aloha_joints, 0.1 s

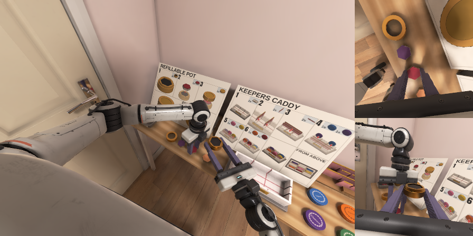R joints -4 22 -36 106 -61 4 -104, 472 10 128, 73 68 0, 68 -73 -1, 59. L joints 60 22 -78 83 63 -87 123, 476 92 18, 0 0 -100, 90 -43 0, 37. Torso joints 382. Base. Camera 143 32 591, 63 28 -73, 40 -92 0
[1.053, 0.384, -1.368, 1.449, 1.100, -1.510, 2.152, 0.29, -0.072, 0.392, -0.626, 1.844, -1.059, 0.076, -1.808, 0.46, 0.382, 0.000, 0.000, 0.000]

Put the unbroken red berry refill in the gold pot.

[1.084, 0.391, -1.348, 1.487, 1.125, -1.557, 2.147, 0.24, -0.073, 0.392, -0.625, 1.844, -1.059, 0.077, -1.808, 0.36, 0.383, 0.000, 0.000, 0.000]
